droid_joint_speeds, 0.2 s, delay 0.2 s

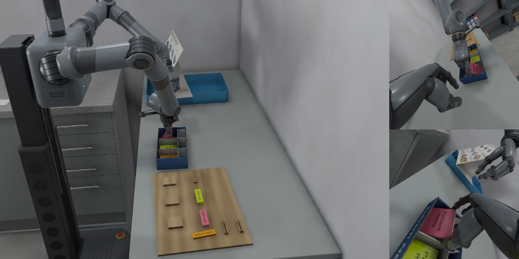R joints 100 32 -133 98 -53 -11 142, 460 62 73, 24 2 -97, 14 99 6, 51, tips 17 0 123, 28 92 125, 6 45 64, -14 43 57. L joints 86 96 -106 126 126 -27 -51, 464 232 171, 4 -8 -100, -38 92 -9, 10, tips 17 -28 124, 25 -65 125, 6 -44 75, -13 -40 67. Torso joints 769. Base. Camera 454 -1511 909, 6 88 -47, 100 -9 -3

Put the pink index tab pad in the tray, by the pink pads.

[0.00, 0.00, 0.00, 0.00, 0.00, 0.00, 0.00, 0.38, 0.000, 0.000, 0.000, 0.000, 0.000, 0.000, 0.000, -0.002, 0.024, 0.000, 0.000, 0.005, 0.00, 0.00, 0.00, 0.00, 0.00, 0.00, 0.00, 0.90, 0.000, 0.000, 0.000, 0.000, 0.000, 0.000, 0.000, 0.000, 0.000, 0.000, 0.000, 0.000, 0.000, 0.000, 0.000, 0.00]
